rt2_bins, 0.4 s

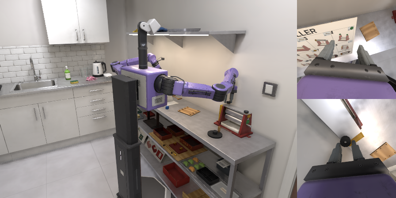R 597 -334 184, 0 0 -100, -77 64 0, 33. L 499 295 293, 48 -32 -82, -56 -83 0, 72. Base. Camera -701 -1054 691, 57 75 -33, 80 -61 -2

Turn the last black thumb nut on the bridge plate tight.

0 113 103 128 128 128 128 166 128 128 128 128 128 128 59 128 128 128
